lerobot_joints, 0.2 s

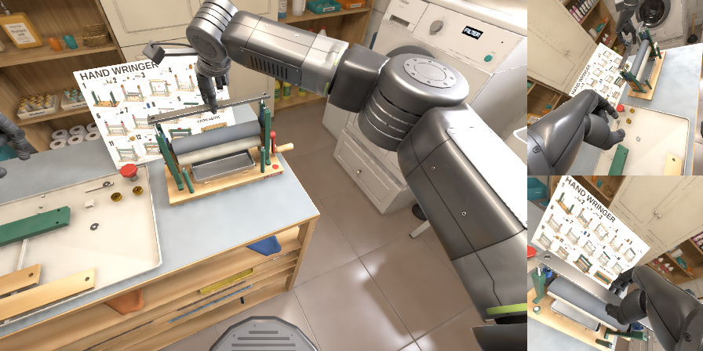R joints 95 -3 -85 60 66 -70 46, 579 130 1098, -1 -1 -100, 93 36 -1, 19, tips 15 30 124, 24 63 125, 7 63 125, -10 43 56, -22 42 51. L joints 104 99 -76 122 100 -78 5, 328 404 1162, 0 0 -100, -94 34 0, 11, tips 15 -28 124, 15 -66 125, 6 -43 74, -10 -40 66, -22 -39 60. Torso joints 351. Base. Head 0 50. Camera 73 4 1438, 63 0 -77, 0 -100 0
{"right_j1.pos": 95.0, "right_j2.pos": -3.3, "right_j3.pos": -84.7, "right_j4.pos": 60.3, "right_j5.pos": 66.1, "right_j6.pos": -70.2, "right_j7.pos": 45.8, "right_grip.pos": 19, "right_thumb_x.pos": 15.5, "right_thumb_y.pos": 29.7, "right_thumb_z.pos": 124.2, "right_index_x.pos": 23.9, "right_index_y.pos": 63.1, "right_index_z.pos": 125.3, "right_middle_x.pos": 7.3, "right_middle_y.pos": 63.3, "right_middle_z.pos": 125.3, "right_ring_x.pos": -10.3, "right_ring_y.pos": 43.0, "right_ring_z.pos": 56.0, "right_little_x.pos": -22.0, "right_little_y.pos": 42.0, "right_little_z.pos": 51.0, "left_j1.pos": 104.3, "left_j2.pos": 99.2, "left_j3.pos": -75.9, "left_j4.pos": 121.8, "left_j5.pos": 100.1, "left_j6.pos": -77.9, "left_j7.pos": 5.1, "left_grip.pos": 12, "left_thumb_x.pos": 14.9, "left_thumb_y.pos": -28.1, "left_thumb_z.pos": 124.2, "left_index_x.pos": 15.4, "left_index_y.pos": -66.1, "left_index_z.pos": 125.5, "left_middle_x.pos": 6.2, "left_middle_y.pos": -43.0, "left_middle_z.pos": 73.8, "left_ring_x.pos": -10.3, "left_ring_y.pos": -40.5, "left_ring_z.pos": 66.0, "left_little_x.pos": -21.7, "left_little_y.pos": -38.8, "left_little_z.pos": 59.7, "t1.pos": 351.3, "forward.pos": 0.0, "left.pos": 0.0, "turn_left.pos": 0.0, "pan.pos": 0.0, "tilt.pos": 50.0}

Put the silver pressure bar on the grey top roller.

{"right_j1.pos": 93.6, "right_j2.pos": -3.0, "right_j3.pos": -84.9, "right_j4.pos": 60.5, "right_j5.pos": 65.5, "right_j6.pos": -69.3, "right_j7.pos": 46.1, "right_grip.pos": 4, "right_thumb_x.pos": 17.9, "right_thumb_y.pos": 58.8, "right_thumb_z.pos": 112.5, "right_index_x.pos": 21.6, "right_index_y.pos": 49.0, "right_index_z.pos": 120.4, "right_middle_x.pos": 5.9, "right_middle_y.pos": 49.1, "right_middle_z.pos": 119.1, "right_ring_x.pos": -10.4, "right_ring_y.pos": 43.2, "right_ring_z.pos": 56.0, "right_little_x.pos": -21.6, "right_little_y.pos": 42.0, "right_little_z.pos": 50.9, "left_j1.pos": 104.4, "left_j2.pos": 99.3, "left_j3.pos": -75.9, "left_j4.pos": 121.8, "left_j5.pos": 100.1, "left_j6.pos": -77.9, "left_j7.pos": 5.1, "left_grip.pos": 12, "left_thumb_x.pos": 15.0, "left_thumb_y.pos": -27.9, "left_thumb_z.pos": 124.3, "left_index_x.pos": 15.2, "left_index_y.pos": -65.7, "left_index_z.pos": 125.4, "left_middle_x.pos": 5.8, "left_middle_y.pos": -43.3, "left_middle_z.pos": 73.4, "left_ring_x.pos": -10.3, "left_ring_y.pos": -40.6, "left_ring_z.pos": 66.1, "left_little_x.pos": -21.5, "left_little_y.pos": -38.8, "left_little_z.pos": 59.7, "t1.pos": 351.4, "forward.pos": 0.0, "left.pos": 0.0, "turn_left.pos": 0.0, "pan.pos": 0.0, "tilt.pos": 50.0}
